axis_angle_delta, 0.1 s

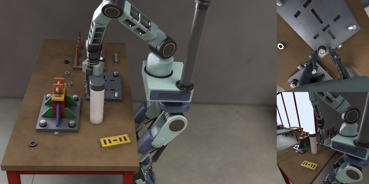R 366 -77 800, 0 0 -100, -91 42 0, 44. Base. Camera 347 1422 1839, -13 -82 -56, -99 9 10

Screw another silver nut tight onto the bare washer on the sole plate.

position: 0.1 0.0 0.1; rotation: 0.02 0.01 1.00 26.6
base: 0.0 0.0 0.0
